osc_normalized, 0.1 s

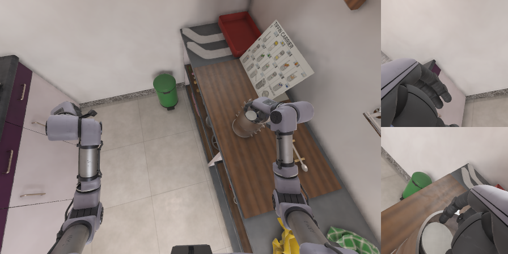R 522 -314 215, 2 2 -100, 89 46 2, 39, tips 14 9 124, 24 82 125, 5 45 67, -12 41 59, -27 38 53. L 499 460 295, 18 18 -97, -71 -66 -25, 32, tips 16 -23 125, 23 -71 125, 5 -70 125, -13 -71 122, -33 -72 109. Base. Camera 216 -2 856, 36 -1 -93, -3 -100 0

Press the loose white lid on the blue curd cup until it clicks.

[0.000, 0.000, 0.063, 0.000, 0.000, 0.000, 0.15, 0.000, 0.000, 0.000, 0.000, 0.009, 0.000, 0.000, 0.000, 0.000, 0.000, 0.000, 0.000, 0.000, 0.000, 0.000, 0.000, 0.000, 0.000, 0.000, 0.000, 0.000, 0.32, 0.000, 0.000, 0.000, 0.000, 0.000, 0.000, 0.000, 0.000, 0.000, 0.000, 0.000, 0.000, 0.000, 0.000, 0.000, 0.000, 0.000, 0.000]
